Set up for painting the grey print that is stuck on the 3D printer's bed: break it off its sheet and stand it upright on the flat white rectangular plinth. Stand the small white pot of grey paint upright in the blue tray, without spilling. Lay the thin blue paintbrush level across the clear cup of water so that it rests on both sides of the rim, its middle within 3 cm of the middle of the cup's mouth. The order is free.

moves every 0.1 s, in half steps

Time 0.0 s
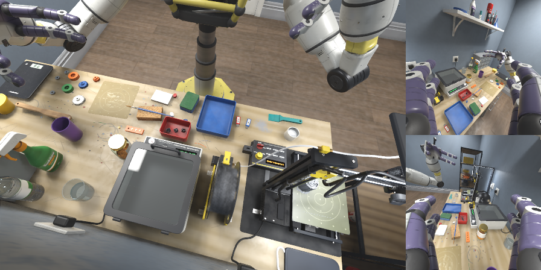C564 R398592364592513464466484407202t529383735i529616735m471616735r471384735e335666476 L551559383413512452450479584202t529617735i529383734m471383734r471617734e674655406

Rt500501500i500499500m500499500r500501500 Lt500499500i500501500m500501500r500499500
R504506502501500504500t500512500i500488500m500488500r500512500 L505508496502498499500t500488500i500512500m500512500r500488500
R511518506502500509500 L511520491505496493500i500512500m500512500r500488500
R519530510503500516500t500510499i500489499m500489499r500511499 L521532485508494488500t500490500i500511500m500511500r500489500
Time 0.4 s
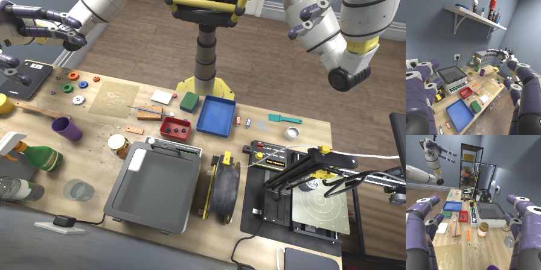C564 R399595365592517464467484407184t529395735i529605735m471605735r471395735e334665476 L553562382414516451448479583185t529605735i529395735m471395735r471605735e676655407

R525542513503500521500t500506499i500490499m500490499r500510499 L527544479511492485500t500494500i500511500m500511500r500489500
R532548515504500526500t500505500i500489500m500489500r500511500 L533556474514490483500t500495500i500511500m500511500r500489500
R534554515506500529500t500506500i500488500m500488500r500512500 L535560473516488481500t500494500i500511500m500511500r500489500
R536558517506500529500t500508500i500488500m500488500r500512500 L538562470517488480500t500493500i500511500m500511500r500489500e534474521
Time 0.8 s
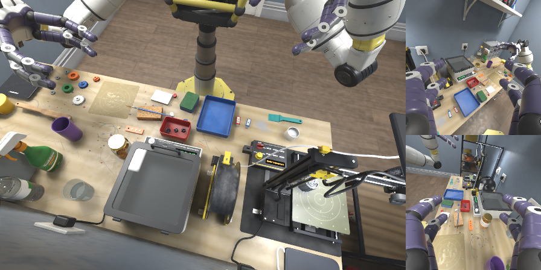C564 R406607368587536465470481407163t529403734i529591735m471591735r471409735e331663479 L560575376421530447440478577164t529598735i529408735m471408735r471592735e683652413

R536560517506500529500t500508500i500488500m500488500r500512500 L538564470519488479500t500492500i500511500m500511500r500489500
R536560514506500529500t500508500i500488500m500488500r500512500 L538564470517486480500t500492500i500511500m500511500r500489500
R537560515506500529500t500508500i500488500m500488500r500512500 L537562473517486480500t500492500i500511500m500511500r500489500
R540562516506502529500t500509500i500488500m500488500r500512500 L540564473517484480500t500491500i500511500m500511500r500489500
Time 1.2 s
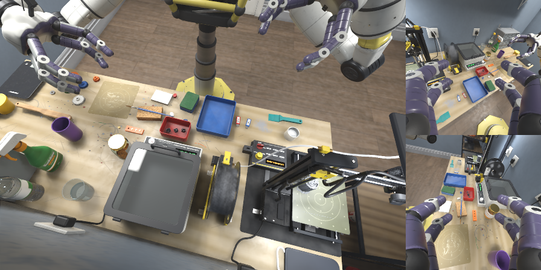C564 R414621372577554465473479406137t529414734i529576734m471576734r471424734e329660481 L569589370431547445431478568140t529587735i529422735m471422735r471578735e690649418

R539564514506502529500t500510500i500488500m500488500r500512500 L539564472517484480500t500491500i500512500m500512500r500488500
R539566514506502529500t500510500i500488500m500488500r500512500 L539562472518484481500t500491500i500512500m500512500r500488500e520478511
R540568513506502529500t500510500i500488500m500488500r500512500 L539564472518484481500t500490500i500512500m500512500r500488500
R539570511505504530500t500510500i500488500m500488500r500512500 L539566472517484483500t500490500i500512500m500512500r500488500
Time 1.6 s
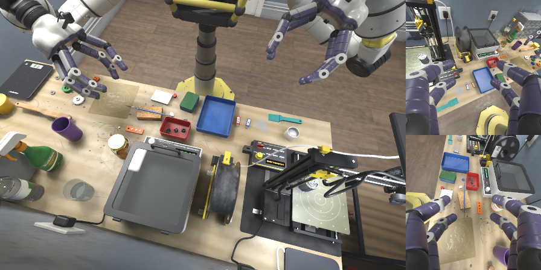C564 R422636374563570466475477406109t529427734i529561734m471561734r471439734e328657480 L577604363444562445421479557113t529575735i529436735m471436735r471564735e695645421

R540572513505504530500t500510500i500488500m500488500r500512500e512496477 L539564472517484483500t500490500i500512500m500512500r500488500e526474517
R540568510505504527500t500512500i500488500m500488500r500512500 L542566472518484484500t500489500i500512500m500512500r500488500e539454530
R535562507505504524500t500512500i500488500m500488500r500512500 L542566472518484484500t500489500i500510500m500510500r500490500e536458527
R528550508504502520500t500512500i500488500m500488500r500512500 L543568473515482484500t500488500i500505500m500505500r500495500
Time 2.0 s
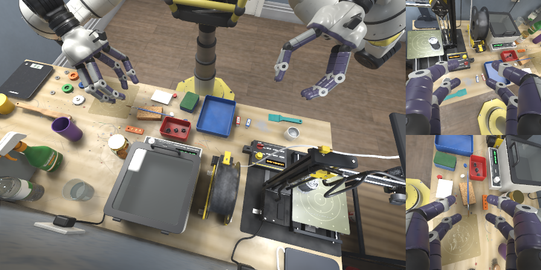C564 R429651376546582467476475406080t529442734i529547735m471547735r471453735e331657475 L587619357458575449413482545085t529561735i529450735m471450735r471550735e702638427

R520536504503500516500t500512500i500488500m500488500r500512500 L542570472514482485500t500488500i500503500m500503500r500497500
R510518502502500509500t500512500i500488500m500488500r500512500 L539570472512484487500t500499500i500502500m500502500r500498500e520478520
R504506502t500512500i500488500m500488500r500512500 L539570472512484487500t500494498i500513497m500513497r500487497e525470523
Rt500512500i500489500m500489500r500511500 L539570472509484487500t500495500i500501500m500501500r500499500e513484515
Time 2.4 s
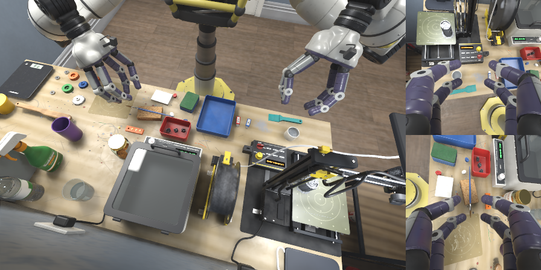C564 R430655377541585467477475406049t529457734i529532735m471532735r471468735e332656472 L596635351472583452406487532069t529552734i529457733m471457733r471543733e706635430

Rt500512500i500495500m500495500r500505500 L536574471508484488500t500490499i500509498m500509498r500491498
Rt500512500i500496500m500496500r500504500 L535574473508486488500t500498500i500494501m500494501r500506501
Rt500501500 L529566475506486489500
Rt500505498i500488496m500488496r500512496 L521554479505488490500
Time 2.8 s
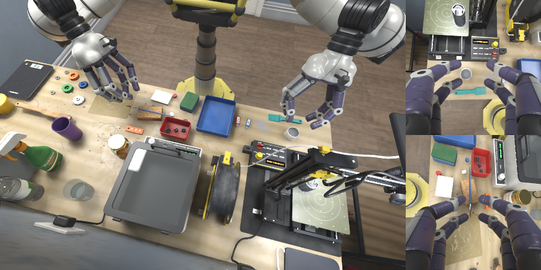C564 R430655376541585467477475406034t529467734i529527734m471527734r471473734e332656472 L604650345484588456403493522069t529548734i529454734m471454734r471546734e706636432

Rt500505500i500499500m500499500r500501500 L514540485502492493500t500500501
Rt500509498i500491497m500491497r500509497 L508522493500496494500
Rt500515495i500482493m500482493r500518493 L502508499
Rt500500501i500505502m500505502r500495502
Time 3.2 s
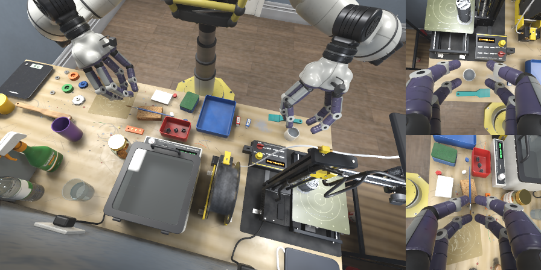C564 R430655376541585468477475406005t529481731i529511729m471512729r471488729e332656472 L605654344488589456402496519070t529547735i529452734m471452734r471548734e706637431

Ri500511504m500511504r500489504
Ri500515505
R504508499500500503500 L502508496500498500500
R510520499501502507500 L503520492502496499500
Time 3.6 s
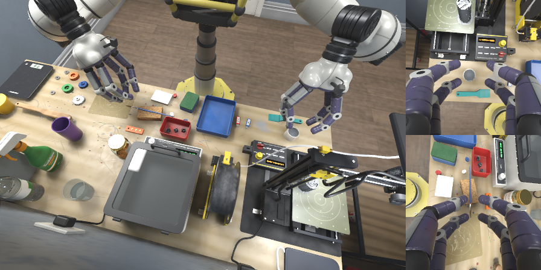C564 R431656376540586468477475406027t529474735i529526734m471526734r471474735e332656472 L606655344488589456402496518070t529547735i529452734m471452734r471548734e706637431

R517534498501502510500m500501500 L507536486503496497500
R520544496501502510500 L505546485503496495500
R520548493502502509500 L505550485503496495500
R521550490502502509500 L504552483502496496500
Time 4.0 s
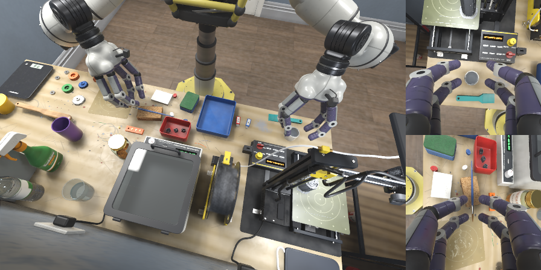C564 R435666375533589468478475406028t529473735i529527734m471527735r471474735e335657469 L607665340493591458401499515070t529547735i529452734m471452734r471548734e704640430

R518544490 L502546487502496499500
R513536491500500503500 L501536492
R509526492 L499526493
R508518493e508514501 L502522496499500498500
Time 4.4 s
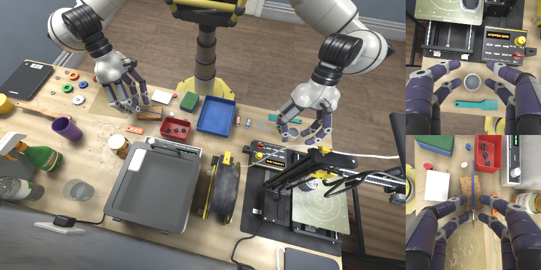C564 R438673373531590469478475406028t529473735i529527734m471527735r471474735e337660468 L607673338494591459401499514070t529547735i529452734m471452734r471548734e704643431

R503510497e506512500 L500512497
R500504500
hold
hold
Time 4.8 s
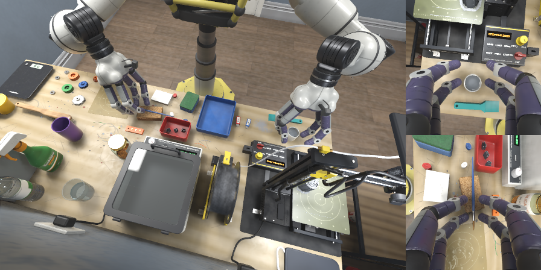C564 R438674373532589468478474406028t529473735i529527734m471527735r471474735e338662468 L607674338494591458401500514070t529547735i529452734m471452734r471548734e704644431

Rt500501500i500499500m500499500r500501500 Lt500498499i500501500m500501500r500499500
Rt500505500i500495500m500495500r500505500 Lt500487499i500511500m500511500r500489500
Lt500488500
Rt500505500i500495500m500495500r500505500 Lt500489500i500512500m500511500r500489500
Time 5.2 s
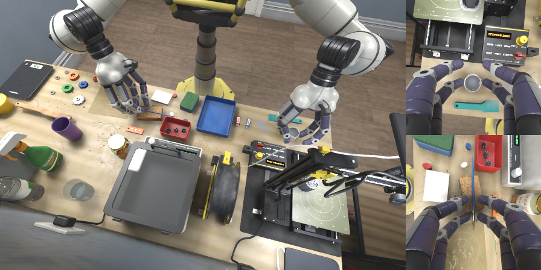C564 R438674373532589468478474406019t529478735i529523735m471523735r471478735e338662468 L607674338494591458401500514049t529536734i529462734m471461734r471538734e704644431

Rt500505500i500495500m500495500r500505500 Lt500496500i500504500m500504500r500496500
Rt500505500i500495500m500495500r500505500 Lt500498500i500504500m500499500r500501500
Rt500505500i500495500m500495500r500505500 Lm500503499r500497499
Rt500505500i500495500m500495500r500505500 Lt500495499i500507498m500509498r500491498
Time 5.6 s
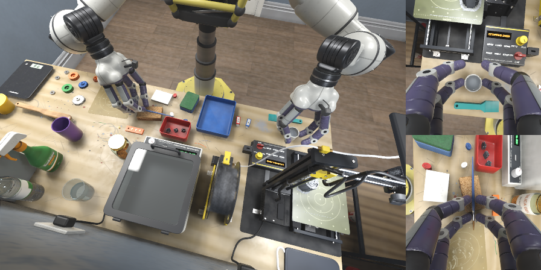C564 R438674373532589468478474406007t529484735i529517735m471517735r471484735e338662468 L607674338494591458401500514041t529533734i529467734m471463734r471537734e704644431

Rt500505500i500495500m500495500r500505500 Lt500492497i500512496m500515496r500485496
Rt500505500i500495500m500495500r500505500 Lt500491497i500513496m500516496r500484496
Rt500504500i500495500m500499500r500501500 Lm500516495
R500496500t500501499i500498499m500497498r500503498 L498494501t500498499i500503499m500515496
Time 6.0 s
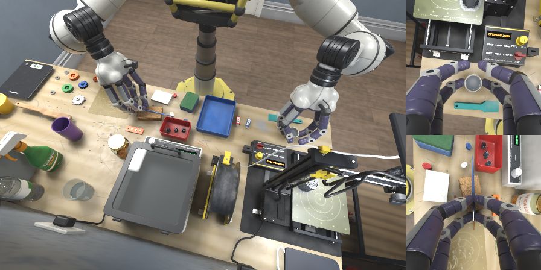C564 R438674373532589468478474406000t529489735i529512735m471515735r471486735e338662468 L607674338494591458401500514018t529523731i529480730m471464734r471536734e704644431

R500488500t500504497i500494496m500492496r500508496 L498482501t500509503i500489504m500504500r500496500
R500480500t500502499i500497498m500495498r500505498 L491466502500502500500
R500476500 L483456504500504500500m500505500r500495500
R500466500 L468452509500508500500m500507500r500493500
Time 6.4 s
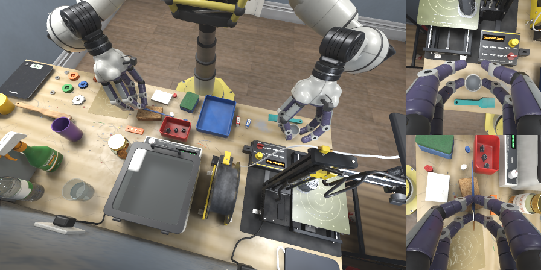C564 R438669373532589468478474406000t529489734i529512734m471514734r471487735e338660466 L605666339493590458401500516038t529532734i529469734m471464735r471536735e702643429

R499448498498500501500 L450450512500510500500m500508499e472482455
R496428493496502501500e483434480 L438454514502514499500r500492498e472472450
R493416485491506502500t500501499e479424479 L432460516502516499500m500509498r500491497e472462453
R485406473487510503500 L425466517501518502500r500490497e471466454
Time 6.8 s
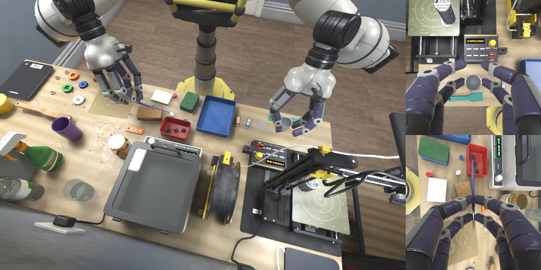C564 R436654371529588463476470408000t529489734i529512734m471514735r471487735e336648462 L591657342490591459403501526039t529533734i529468734m471464736r471536736e696637419

R482410468487512503500 L425470517501516502500m500510497e475466458
R474418451489516502500e502448475 L422476517501518502500m500511497r500490497e472472458
R468434438492520499500e490430482 L422480520500518503500r500489496e463478460
R460454423494524500500e493440485 L421486518501520504500m500512496r500488496e469476464
